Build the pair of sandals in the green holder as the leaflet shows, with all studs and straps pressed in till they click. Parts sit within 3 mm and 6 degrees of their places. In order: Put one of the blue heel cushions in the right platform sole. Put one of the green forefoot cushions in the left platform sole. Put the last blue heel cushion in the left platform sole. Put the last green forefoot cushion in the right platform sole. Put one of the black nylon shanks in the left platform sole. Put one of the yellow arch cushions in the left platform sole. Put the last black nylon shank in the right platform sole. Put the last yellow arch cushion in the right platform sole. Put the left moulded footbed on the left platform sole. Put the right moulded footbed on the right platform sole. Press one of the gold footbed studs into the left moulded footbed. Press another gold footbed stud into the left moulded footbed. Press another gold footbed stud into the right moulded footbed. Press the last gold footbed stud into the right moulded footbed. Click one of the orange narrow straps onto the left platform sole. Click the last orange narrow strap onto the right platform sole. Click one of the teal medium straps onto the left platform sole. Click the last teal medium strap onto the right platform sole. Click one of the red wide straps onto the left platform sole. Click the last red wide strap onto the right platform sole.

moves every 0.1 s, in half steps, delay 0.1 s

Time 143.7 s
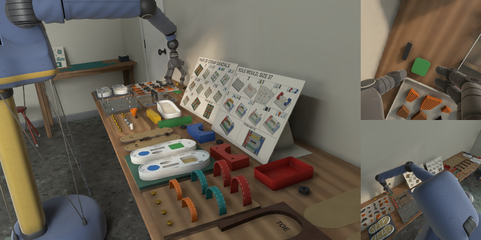C518 R483607775500600500426500433066t500455673i515543674m485543673e453483678

R496508499
R496508499
R496508501
R498508500
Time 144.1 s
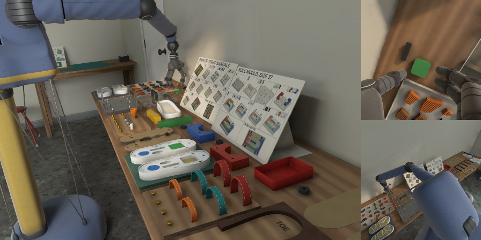C518 R483609775500600500426500433066t500455673i515543674m485543673e453484678

R498508500
R498508500
R498508500
R498506500
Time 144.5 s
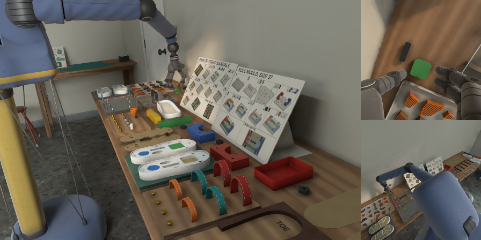C518 R483612775500600500426500433066t500455673i515543674m485543673e452486679

R496506501
R496508501
R498508500
R498508500
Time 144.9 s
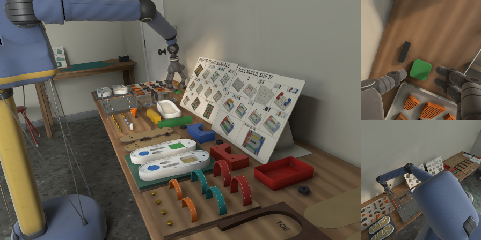C518 R482614775500600500426500433066t500455673i515543674m485543673e452487679

R496508501
R496508501
R498508500
R498508500
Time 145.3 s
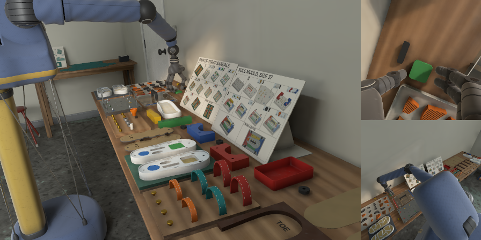C518 R483616775500600500426500433066t500455673i515543674m485543673e452489680

R496506501
R496502501
R498502500
R498502498
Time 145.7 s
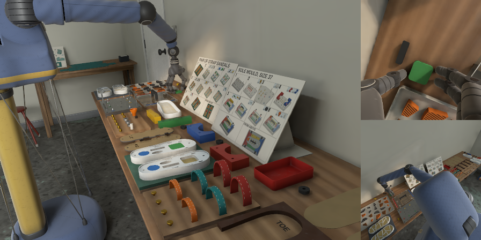C518 R483618775500600500426500433066t500455673i515543674m485543673e451490680

R498496500
hold
hold
R496498499
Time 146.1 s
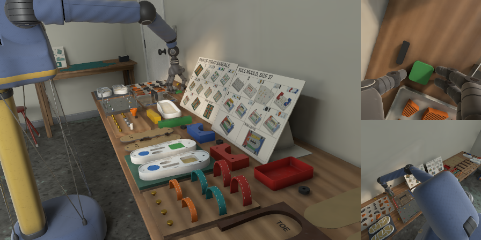C518 R483618775500600500426500433066t500455673i515543674m485543673e451490680

hold
hold
R498502498t500502497i500497495m500497495
R498506498t500505492i500495492m500495492
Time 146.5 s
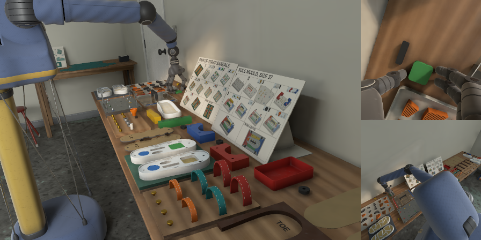C518 R483618775500600500426500433066t500455673i515543673m485543673e451490680

R498508498
R498506498t500504494i500496493m500496493
R498502500500500498500t500502497i500496494m500496494
Rt500502497i500495495m500495495
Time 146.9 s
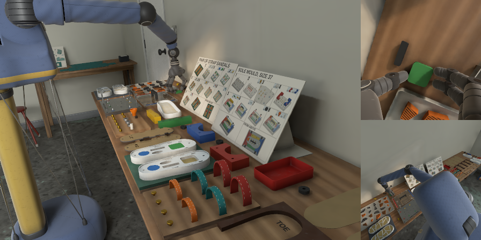C518 R483620775500600500426500433053t500461664i515536663m485536663e451491680

Rt500502496i500495497m500496497
Rt500503496i500496499m500496499
Rt500503497i500495500m500495500
Rt500504499i500495500m500495500
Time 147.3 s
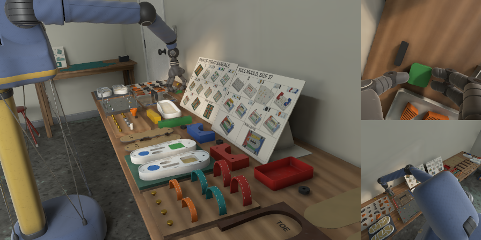C518 R483620775501600500426500433046t500463659i515532660m485532660e451491680

Rt500499501i500500499m500495500
Ri500501500m500495500
Rt500501499i500498499m500499499
Rt500507498i500494499m500498499
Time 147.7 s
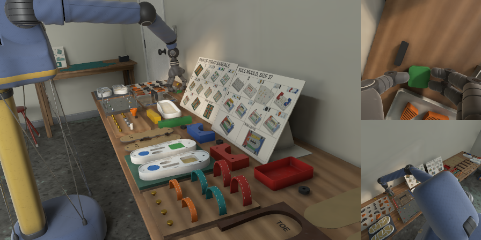C518 R483620775501600500426500433043t500463660i515530660m485527660e451491680

R496494499t500511496i500492497m500495497
R496480499i500493498
R498464498i500492497m500493497
R497440496
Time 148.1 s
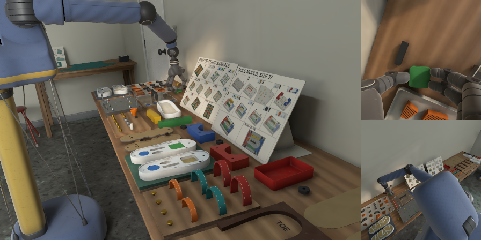C518 R483618775501600500426500433041t500465659i515529660m485528660e452490679

R495426485
R490422457500504500500
R487432429500510502500
R485456407500516502500
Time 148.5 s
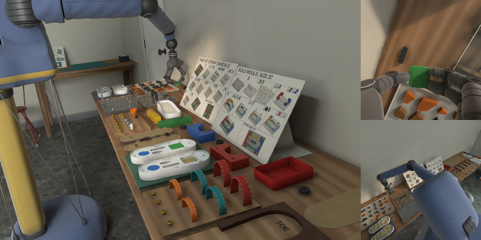C518 R482604769501600500425501434041t500465659i515528660m485528660e456481671

R482480393500520502500
R482494390498522502500e525468404
R482498390498524502500
R480496392498522502500
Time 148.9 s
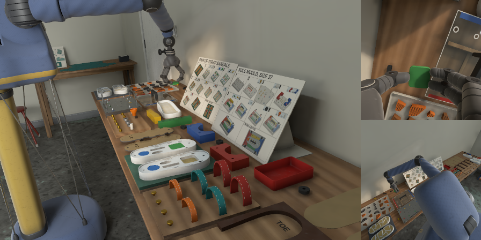C518 R479599747501600501416501446040t500465659i515528660m485528660e463475649

R479500386498522502500
R481498388498522502500e507498397
R482498390498522502500e503496398
R482496391500522500500e497500397
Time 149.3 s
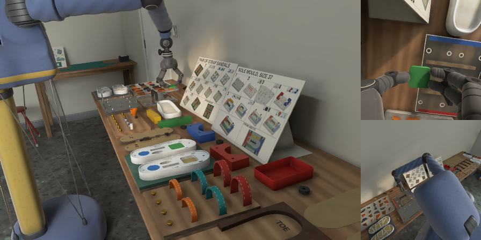C518 R475599720501600501407501463040t500465659i515528660m485528660e465473620

R482498390498522500500
R486496391498522502500
R490500390498522502500
R496498389500522500500
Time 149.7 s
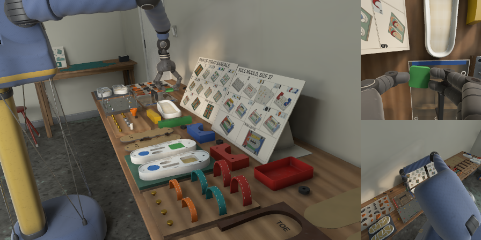C518 R472599699501600500403501476040t500465659i515528660m485528660e464473602

R498498391500522500500
R504496389498522502500
R508496391498522502500
R510496390498522500500
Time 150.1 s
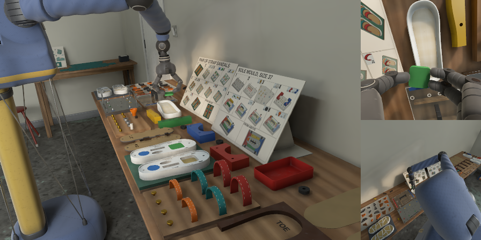C518 R473599675500600501400500492040t500465659i515528660m485528660e459474579

R508498391498522500500e462492405
R508498391500522500500e456490406
R510496390500522500500
R510496390498522500500
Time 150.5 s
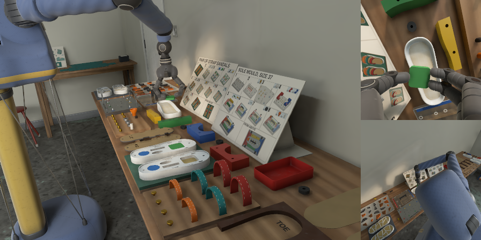C518 R476600652500600501400500509040t500465659i515528660m485528660e451473557

R510496390498522500500
R510498390498522500500
R510496388498522500500e443502421
R510496390498522500500e443502425
